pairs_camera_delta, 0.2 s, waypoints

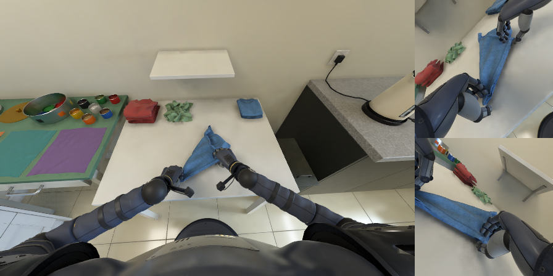R 51 112 705, -20 26 95, -45 -88 14, 18, tips 15 31 124, 21 65 125, 4 63 125, -12 65 121, -28 66 110. L -130 199 637, 0 60 80, -14 79 -60, 25, tips 15 -27 124, 21 -66 125, 4 -67 125, -13 -66 122, -28 -68 109. Base. Camera 652, 0 -60 -80

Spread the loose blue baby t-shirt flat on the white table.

R: position x=-1 y=+0 z=+4 grip=-5 thumb thumb_x=+0 thumb_y=+2 thumb_z=+0 index index_x=+0 index_y=-3 index_z=+0 middle middle_x=+0 middle_y=-4 middle_z=+1 ring ring_x=+0 ring_y=-5 ring_z=+0 little little_x=+1 little_y=-6 little_z=+0 | L: position x=+0 y=-2 z=+2 grip=-6 thumb thumb_x=+0 thumb_y=-3 thumb_z=+0 index index_x=+0 index_y=+5 index_z=+0 middle middle_x=+0 middle_y=+4 middle_z=+0 ring ring_x=+0 ring_y=+6 ring_z=+0 little little_x=+1 little_y=+5 little_z=+0 | base forward=+0 left=+0 turn_left=+0.0
